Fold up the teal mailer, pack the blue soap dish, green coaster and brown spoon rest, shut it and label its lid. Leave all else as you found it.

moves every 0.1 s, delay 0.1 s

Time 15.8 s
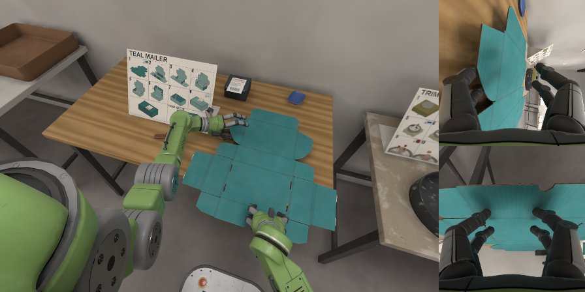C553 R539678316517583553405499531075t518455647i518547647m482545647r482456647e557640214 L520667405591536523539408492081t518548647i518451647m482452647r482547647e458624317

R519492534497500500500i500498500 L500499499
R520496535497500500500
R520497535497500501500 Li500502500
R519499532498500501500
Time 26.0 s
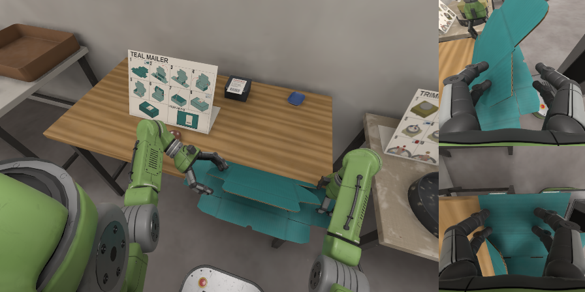C553 R594683331500600500469500405074t518455647i518545646m482546647r482454647e563639264 L494657336578547459448512415080t518548647i518452647m482453646r482548646e454615287

Rr500498501 L498513495505506499500m500501501
L500508497502503500500
L501505499501502501500m500500501
Ri500496501 L501503500500501501500
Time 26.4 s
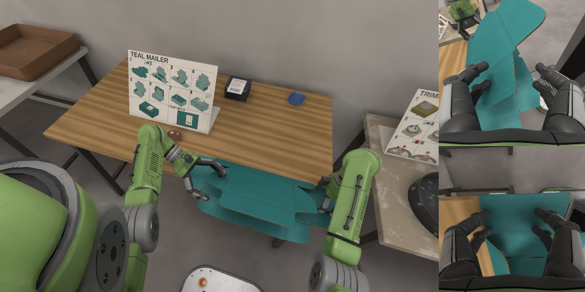C553 R594683331500600500469500405074t518455647i518545647m482546647r482454647e563639264 L493661334576548457443517419080t518548647i518452647m482452647r482548646e454615287

L504497502497498501500
L507489506494494503500
L511478513490490505500
L515469522485486505500e501494508
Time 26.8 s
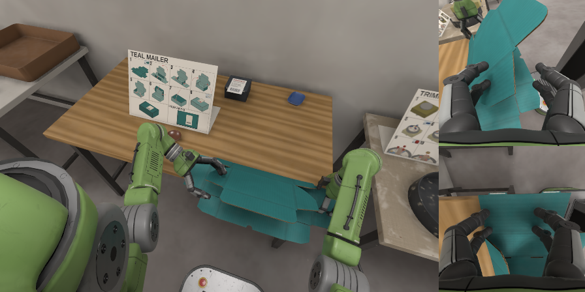C553 R594683331500600500469500405074t518455647i518545647m482546647r482454647e563639264 L495656337578547459449510414080t518548647i518452647m482452647r482548646e454613287

L520463532480482506500e501499515
Re497502495 L524461542477479507500e502504523
Rr500499501 L527466552475476506500e503502530
Re497502495 L529476560474474505500e504501534
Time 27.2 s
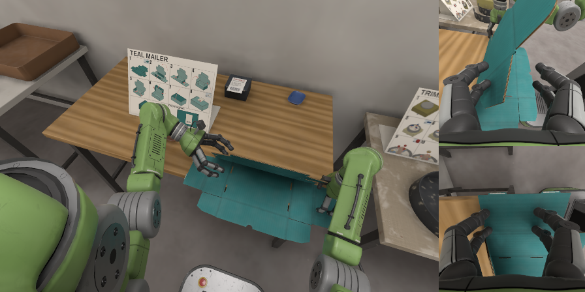C553 R594682331500600500469500405074t518455647i518545647m482546647r482454647e563638264 L504640353584543468476477406080t518548647i518452647m482452647r482548646e455612297

Rm500493500r500499500e498503495 L530491564473472504500e505501534
L529504565474470503500
L525516561474470502500m500500499
L521523554476472501500m500499500
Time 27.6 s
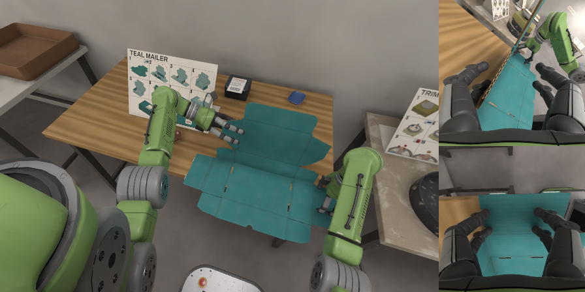C553 R594682331500600500469500405074t518455647i518545647m482546646r482454646e563637263 L515639380592538486513440421080t518548647i518452647m482453647r482548646e457611312

Rr500499501 L514523543480476501500m500499500
L505520532487483501500
L499514520493490501500
hold
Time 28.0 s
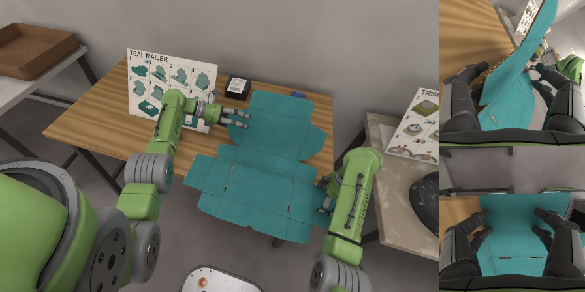C553 R594682331500600500469500405074t518455647i518546647m482546646r482454646e563637263 L518647394593537500529425441080t518548647i518452647m482452647r482548646e458611319

L500503502
hold
L501501500500499500500
R500501498 L494500503
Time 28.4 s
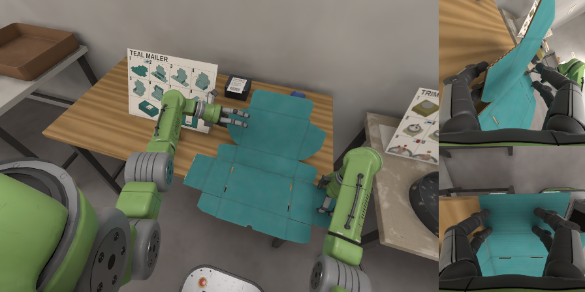C553 R594682331500600500469500405074t518455647i518545647m482546646r482454646e563637263 L518647395593537501531425442080t518548647i518452647m482452647r482548646e458611318

R500482498 L481500507
R500474499i500498500m500499500r500500501 L471500510
R499481498i500502500m500504500r500501500 L466499510
R499493497i500503500m500505500e500497500 L465490501e486502504
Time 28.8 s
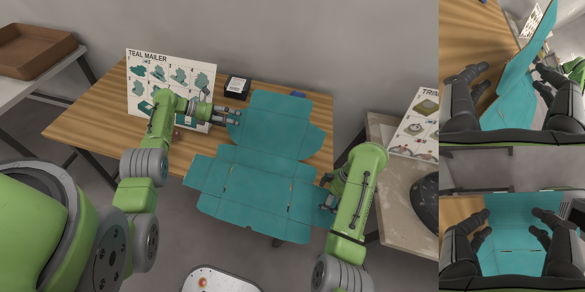C553 R593675329500600500469500405071t518455647i518542647m482541647r482453647e562634262 L506648398593537501531425442080t518548647i518452647m482452647r482548646e452609321

Rm500505500e501500501 L465477486
R500499499i500502500 L474476481
L489486488
Ri500501499 L499497496
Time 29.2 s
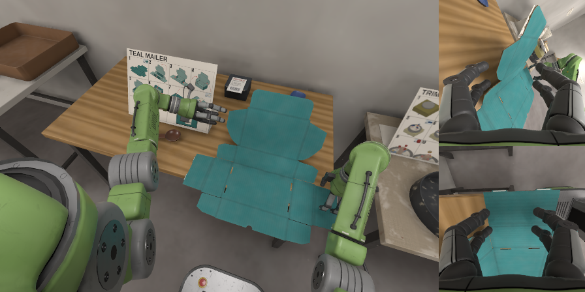C553 R594675330500600500469500405074t518455647i518545647m482545647r482454647e563635263 L496640394593537502532425442080t518548647i518452647m482452647r482548646e448610316

hold
hold
hold
hold
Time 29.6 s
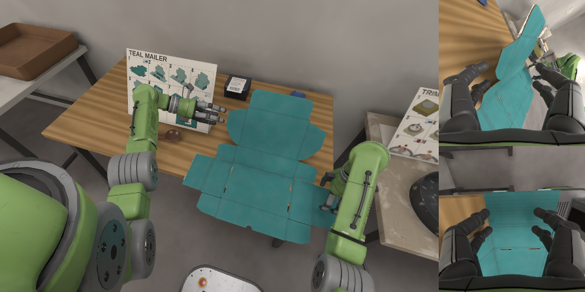C553 R593675330500600500469500405074t518455647i518545646m482545647r482454647e562634262 L496640393593537501531425442080t518548647i518452647m482452647r482548646e448610316

L499498497
L499499497
hold
hold
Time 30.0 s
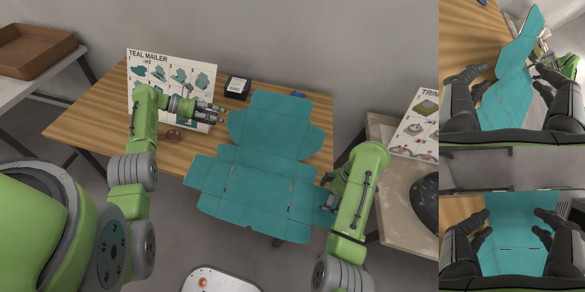C553 R594675330500600500469500405074t518455647i518545646m482545647r482454647e562635262 L496640393593537501531425442080t518548647i518452647m482452647r482548646e448610316

hold
B499500500
B490499499
R499499498 B476496499
L499497496 B463494498
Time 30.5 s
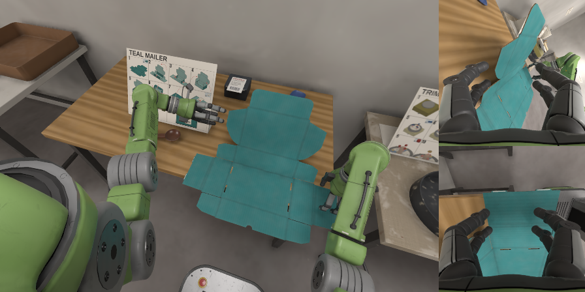C553 R593675328500600500469500405074t518455647i518545646m482545647r482454647e562634258 L496641392593537501531424442080t518548647i518452647m482452647r482548646e447610311

B461494498
B469496498
B485498500
hold
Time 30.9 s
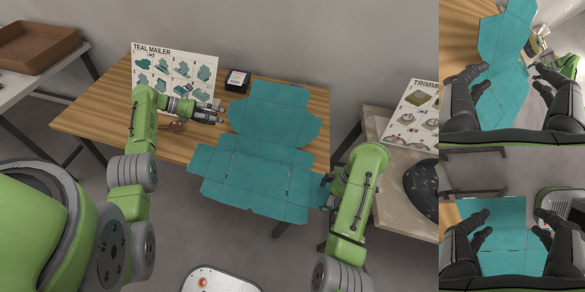C552 R594674331500600501469501405074t518455647i518545646m482545647r482454647e563635266 L496638395593537502531425441080t518548647i518452647m482452647r482548646e448610320

hold
hold
hold
hold
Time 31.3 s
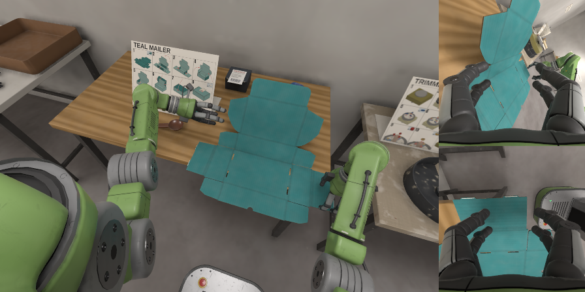C553 R593675329500600499469499405074t518455647i518545646m482546647r482454647e562634260 L496641392593537501531424443080t518548647i518452647m482452647r482548646e448610314

hold
hold
hold
R501501502
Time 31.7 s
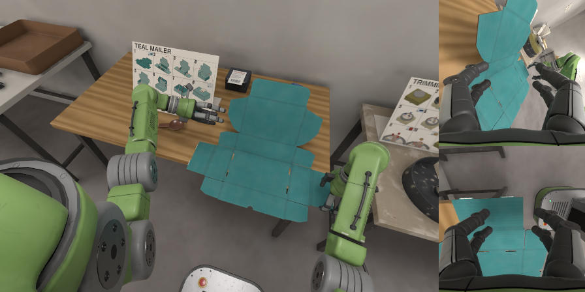C553 R593675330500600500469500405074t518455647i518545646m482546647r482454647e563635263 L496640394593537502531425442080t518548647i518452647m482452647r482548646e448610317

hold
R497499495500510499500t500505500i500494500m500495500r500505500 L508505493496500509500t500506500i500494500m500494500r500506501
R491501489501528498500t500511500i500489500m500489500r500510500 L521517485490500524500t500510500i500490500m500490500r500510501
R487503486501541498500t500511500i500488500m500488500r500511500 L533527479488497536500r500509500
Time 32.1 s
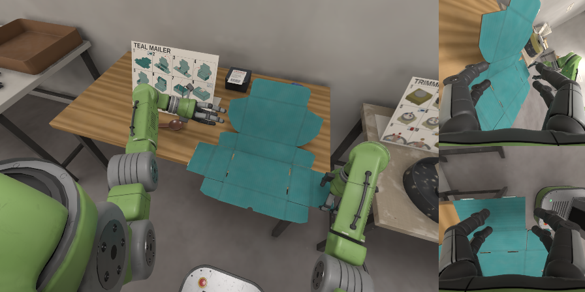C553 R593675328501600500459500409069t518458647i518543646m482543647r482456647e561635260 L498643392589546499538425445086t518551647i518450647m482449647r482551647e452609314

R486503486502545498500t500512500i500488500m500488500r500512500 L538532476491493541500
R485503487503546497500t500512500i500488500m500488500r500512500 L541535475500489542500
R484503487504546497500t500504500i500493500m500492500 L542538474509486540500
R482502487505546497500t500510497i500486497m500485496r500515496 L542540472519484535500e531527453
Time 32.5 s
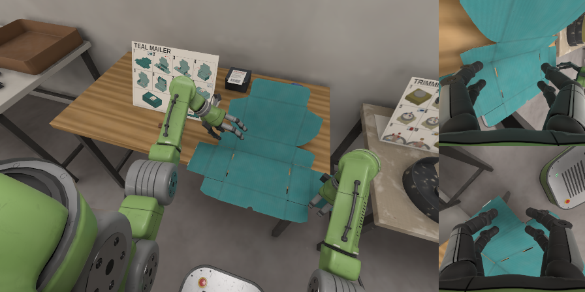C553 R586676323506600502411506454039t518473647i518528647m482529647r482470647e555635251 L513659382549587503580456458099t518558647i518443647m482442647r482558647e466611303

R480501488506545497500t500503500i500498500m500498500r500503500 L541541471528484528500
R478501488507545497500t500505499i500494499m500494499r500506499 L532536475526488519500
R477500488508545498500t500514496i500481494m500481494r500520494 L515526485515495508500
R476501488510545498500t500499501i500501501m500501501r500500501 L502521494
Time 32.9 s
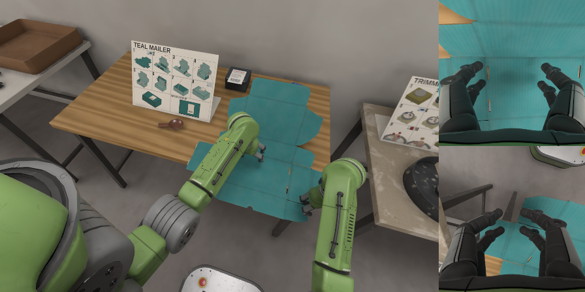C553 R578676319513599505402512519026t518479646i518521645m482521645r482479646e551634243 L527673374513591538595499469099t518558647i518443647m482442647r482559647e472621288

R475502488512545498500r500494502 L499518501
R475502486513544499500 L500515504
R476502484515543500500t500497500 L501512505
R478503484517543501500 L500512502
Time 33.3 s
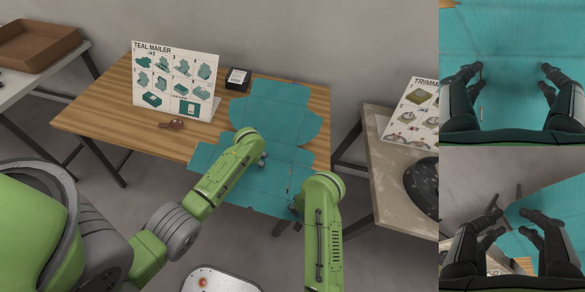C553 R568677314521597512434505575029t518477647i518522646m482522647r482478647e549633229 L528679374513591540595500469099t518558647i518443647m482442647r482559646e473623288

R479505485519543502500 L499511501r500498501
R480507485520542504500
R482509485521540506500 Lr500498502
R484510486522539508500
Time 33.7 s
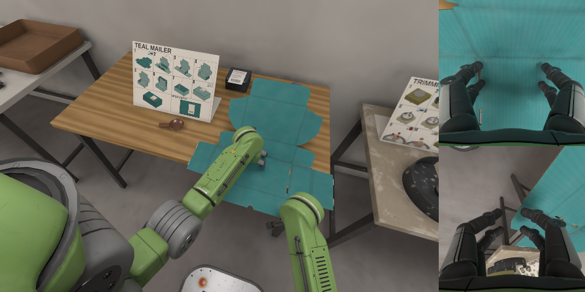C553 R560679308529593524490478597030t518477646i518523647m482523647r482477647e552631216 L528680376515591540595498469099t518558647i518443647m482441646r482559645e473623290

R485511487524538509500 Lm500501500r500498502
R487513489525537511500
R489514492526535514500
R490515496527534517500
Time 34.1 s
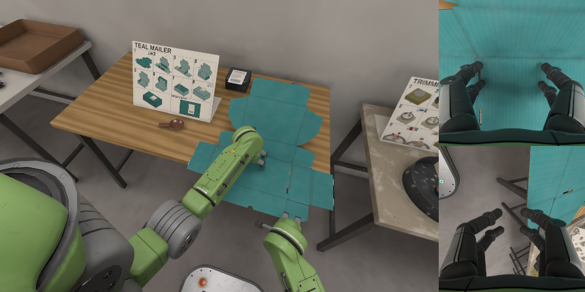C553 R554683303533586538545450574030t518477646i518523647m482523647r482477647e561630206 L528680376515591539595498469099t518558647i518443647m482441646r482559646e473623290

R490516500527532519500 Lm500502501r500497503
R490516505527530522500
R490517509527528525500
R491517513526526528500
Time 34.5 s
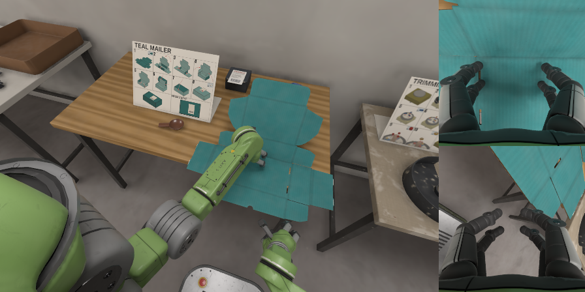C553 R549689304531577556583450523030t518477646i518523647m482523647r482477647e568630203 L528679376515591539595498468099t518558647i518443647m482441647r482558647e473623290

R491518516525524531500
R495515518519518525500 Lr500497501
R501510519510509513500
R504505516503502504500 Lm500503501
